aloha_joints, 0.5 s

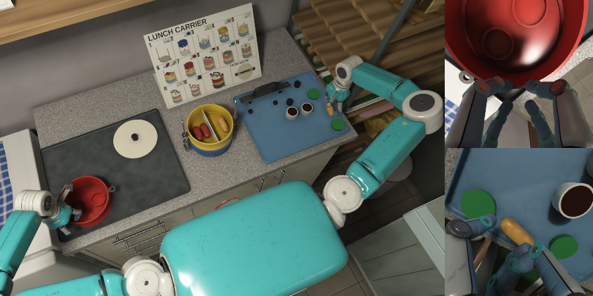R joints 97 93 -116 93 108 -66 21, 418 -539 59, 0 -1 -100, 98 -19 1, 77, tips 0 -45 123, -17 0 79, 0 45 123, 11 0 102. L joints 113 108 -124 119 -80 70 -64, 333 479 83, 1 -2 -100, 2 -100 2, 27, tips 0 20 123, 20 0 123, 0 -21 123, -21 0 123. Torso joints 467. Base. Camera -93 126 1156, 40 -17 -90, -38 -93 0
[1.964, 1.878, -2.170, 2.075, -1.389, 1.220, -1.111, 0.22, 0.000, 0.020, 0.123, 0.020, 0.000, 0.123, 0.000, -0.021, 0.123, -0.021, 0.000, 0.123, 1.693, 1.621, -2.020, 1.621, 1.887, -1.148, 0.372, 0.61, 0.000, -0.045, 0.123, -0.017, 0.000, 0.079, 0.000, 0.045, 0.123, 0.011, 0.000, 0.102, 0.467, 0.000, 0.000, 0.000]

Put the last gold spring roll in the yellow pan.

[1.964, 1.878, -2.170, 2.074, -1.389, 1.220, -1.111, 0.22, 0.000, 0.020, 0.123, 0.021, 0.000, 0.123, 0.000, -0.020, 0.123, -0.021, 0.000, 0.123, 1.605, 1.570, -2.025, 1.561, 1.902, -1.065, 0.371, 0.60, 0.000, -0.045, 0.123, -0.018, 0.000, 0.079, 0.000, 0.045, 0.123, 0.014, 0.000, 0.099, 0.467, 0.000, 0.000, 0.000]
